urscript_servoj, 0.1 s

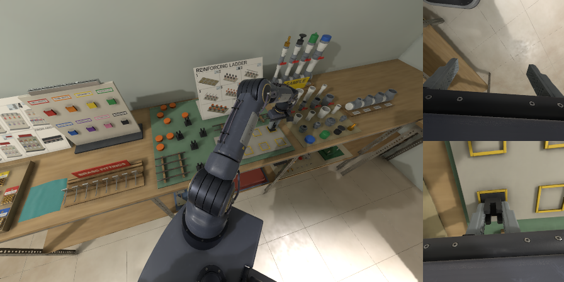R joints 93 50 -27 53 29 64 -68, -78 -768 47, 0 0 -100, 75 66 0, 24. L joints 15 -5 -3 113 -21 66 -11, 315 363 264, 0 0 -100, 0 100 0, 110. Torso joints 521. Base. Head -66 54. Camera 0 -68 745, 24 -53 -81, -91 -41 0
servoj([1.6150, 0.8662, -0.4750, 0.9183, 0.5133, 1.1100, -1.1819]) # right
rq_move(198) # right
servoj([0.2653, -0.0801, -0.0566, 1.9734, -0.3667, 1.1602, -0.1889]) # left
rq_move(0) # left
set_torso([0.521])
set_base([0.000, 0.000, 0.0000])
set_head([-1.1478, 0.9502])

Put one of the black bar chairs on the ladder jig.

servoj([1.6156, 0.8656, -0.4735, 0.9228, 0.5151, 1.1035, -1.1847]) # right
rq_move(152) # right
set_base([0.000, 0.000, 0.0004])
